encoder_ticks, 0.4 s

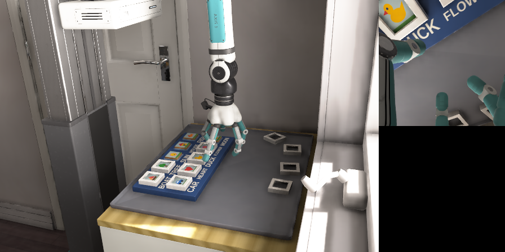R joints 5 69 108 -1 3 -7, 463 -36 77, 0 0 -100, 100 4 0, 72, tips 0 -44 146, 113 -36 129, 26 36 147, -26 36 147, -105 -34 136. Torso joints 936. Camera 790 -1118 612, -35 86 -37, 93 36 -6
2107,2836,3274,2038,2083,1972,72,0,-44,146,113,-36,129,26,36,147,-26,36,147,-105,-34,136,936

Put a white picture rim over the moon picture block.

2076,2891,3050,2051,2247,1949,72,0,-44,146,113,-36,130,25,35,147,-25,36,147,-109,-36,132,936
